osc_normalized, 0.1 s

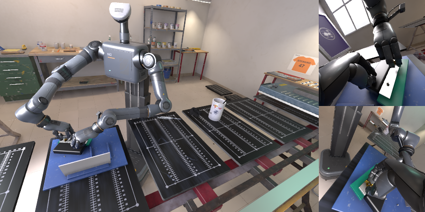R 560 -45 44, -1 0 -100, -69 72 0, 26, tips 17 26 123, 26 69 125, 6 68 125, -13 40 67. L 564 55 42, 19 -38 -90, -90 29 -32, 0, tips 16 -41 122, 24 -52 125, 6 -49 123, -13 -41 61. Base. Camera 918 651 648, -80 -33 -50, -42 90 8

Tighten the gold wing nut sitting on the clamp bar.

[0.000, 0.000, 0.000, 0.000, 0.000, 0.000, 0.61, 0.002, 0.010, -0.003, -0.007, -0.017, -0.002, 0.000, -0.008, 0.001, 0.000, 0.000, 0.000, 0.000, 0.000, 0.000, 0.000, 0.000, 0.000, 1.00, 0.000, 0.000, 0.000, 0.000, 0.000, 0.000, 0.000, 0.000, 0.000, 0.000, 0.000, 0.000, 0.000, 0.000, 0.000]
